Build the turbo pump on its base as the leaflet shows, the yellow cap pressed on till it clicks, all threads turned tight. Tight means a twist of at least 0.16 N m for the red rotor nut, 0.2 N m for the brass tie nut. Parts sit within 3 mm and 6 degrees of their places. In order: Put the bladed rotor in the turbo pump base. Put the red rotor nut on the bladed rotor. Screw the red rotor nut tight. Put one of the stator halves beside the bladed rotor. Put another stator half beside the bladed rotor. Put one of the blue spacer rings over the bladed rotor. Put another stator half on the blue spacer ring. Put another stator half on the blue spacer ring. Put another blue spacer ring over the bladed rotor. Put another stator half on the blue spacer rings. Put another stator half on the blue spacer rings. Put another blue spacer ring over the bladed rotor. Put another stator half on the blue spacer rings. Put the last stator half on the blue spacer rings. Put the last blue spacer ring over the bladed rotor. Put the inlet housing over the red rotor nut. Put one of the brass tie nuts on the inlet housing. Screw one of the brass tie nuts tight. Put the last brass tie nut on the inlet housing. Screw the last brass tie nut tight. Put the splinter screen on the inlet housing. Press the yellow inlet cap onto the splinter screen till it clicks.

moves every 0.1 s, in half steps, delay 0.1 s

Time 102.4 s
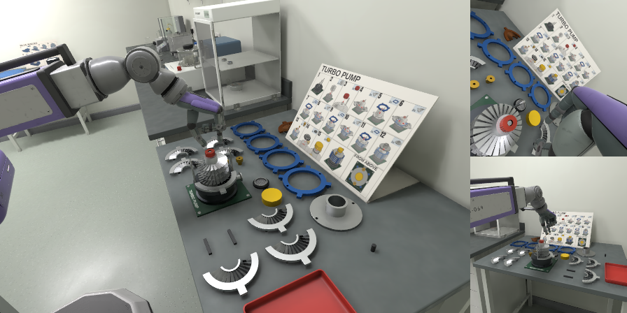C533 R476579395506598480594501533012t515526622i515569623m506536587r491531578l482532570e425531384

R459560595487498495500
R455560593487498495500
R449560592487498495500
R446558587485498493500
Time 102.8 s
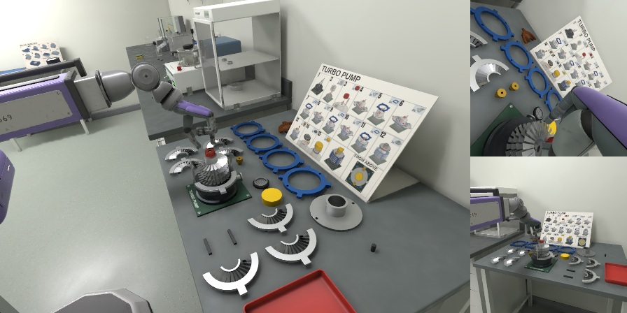C533 R468591413510595471594501534012t515526622i515569623m506536587r491531578l482532570e417542402

R441556583487498495500
R435556582487498495500
R431558580487498495500
R429558579487498495500
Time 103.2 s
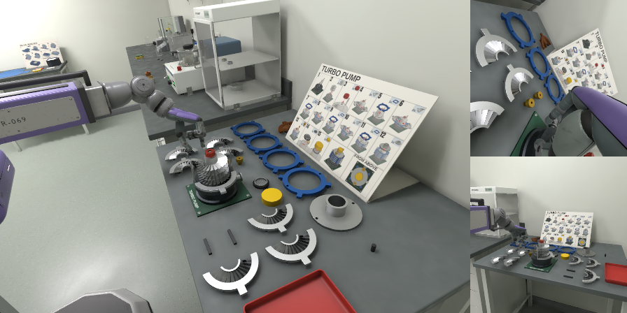C533 R456603430515591461594500535012t515526622i515569623m506536587r491531578l482532570e406552419

R427558578487498495500
R430556574488498496500
R439548562488498496500
R453536548492500499500
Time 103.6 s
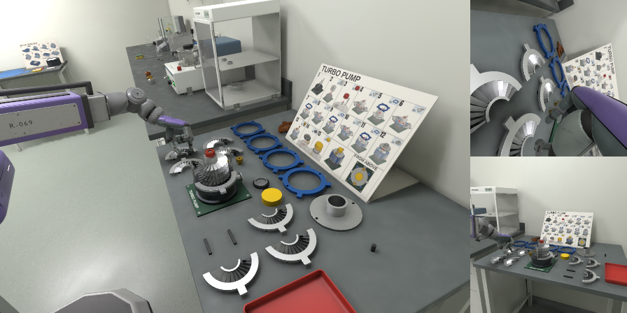C533 R443614445519586453593500537012t515526622i515569623m506536587r491531578l482532570e393563435

R472520527
R490508510500500500500
hold
R500498497
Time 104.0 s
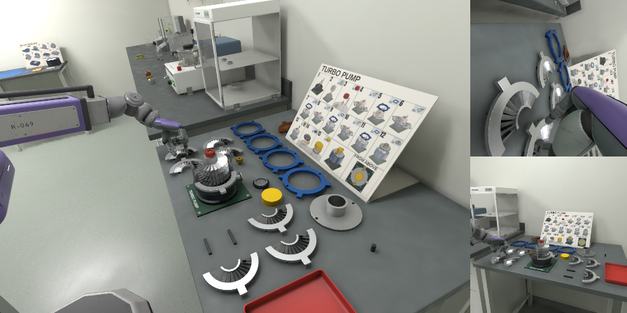C533 R438618450520585451593500537012t515526622i515569623m506536587r491531578l482532570e388568442

hold
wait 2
R502498496
hold
hold
